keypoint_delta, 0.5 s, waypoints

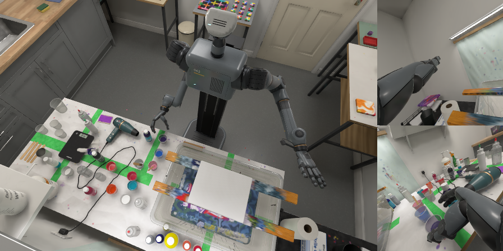R -180 1262 617, 25 47 -84, -96 0 -29, 78, tips 17 -1 124, 28 94 124, 6 94 125, -17 94 121. L 576 1009 224, -15 67 -73, -30 67 67, 28, tips 58 -103 74, 33 -143 97, 6 -153 101, -22 -144 97. Base. Camera 1365, 1 89 46, 100 -1 0

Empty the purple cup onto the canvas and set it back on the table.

R503520486t500500500i500500500m500500500r500500500 L499500500500503503502497497t500500500i500500500r500500499 B500500500
